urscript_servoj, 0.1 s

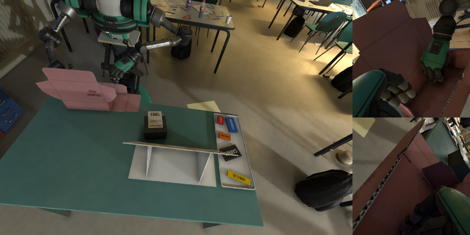R joints 57 28 -54 77 79 -62 -68, 571 -51 799, 27 3 -96, -6 100 1, 0, tips 14 41 124, 21 49 125, 4 49 125, -12 51 122, -28 53 109. L joints 46 71 -51 128 61 -35 28, 462 119 919, 14 -35 -93, -81 50 -31, 52, tips 15 -13 124, 21 -80 125, 4 -80 125, -12 -81 121, -28 -83 110. Torso joints 231. Base. Camera 1220 448 1557, -62 6 -78, -7 99 13
servoj([0.9976, 0.4926, -0.9492, 1.3512, 1.3866, -1.0846, -1.1866]) # right
rq_move(255) # right
set_thumb([0.014, 0.041, 0.124]) # right
set_index([0.021, 0.049, 0.125]) # right
set_middle([0.004, 0.049, 0.125]) # right
set_ring([-0.012, 0.051, 0.122]) # right
set_little([-0.028, 0.053, 0.109]) # right
servoj([0.8113, 1.2417, -0.8913, 2.2401, 1.0644, -0.6174, 0.4901]) # left
rq_move(117) # left
set_thumb([0.015, -0.013, 0.124]) # left
set_index([0.021, -0.080, 0.125]) # left
set_middle([0.004, -0.080, 0.125]) # left
set_ring([-0.012, -0.081, 0.121]) # left
set_little([-0.028, -0.083, 0.110]) # left
set_torso([0.231])
set_base([0.000, 0.000, 0.0000])

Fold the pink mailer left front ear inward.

servoj([0.9908, 0.4886, -0.9553, 1.3325, 1.3838, -1.0811, -1.2004]) # right
set_thumb([0.015, 0.045, 0.123]) # right
set_index([0.021, 0.048, 0.125]) # right
set_middle([0.004, 0.049, 0.124]) # right
set_little([-0.027, 0.054, 0.109]) # right
servoj([0.7087, 1.3621, -0.8534, 2.3448, 0.9299, -0.5896, 0.7753]) # left
rq_move(104) # left
set_thumb([0.015, -0.010, 0.124]) # left
set_index([0.021, -0.083, 0.125]) # left
set_middle([0.004, -0.083, 0.125]) # left
set_ring([-0.012, -0.084, 0.121]) # left
set_little([-0.027, -0.086, 0.110]) # left
set_base([0.000, 0.000, -0.0003])
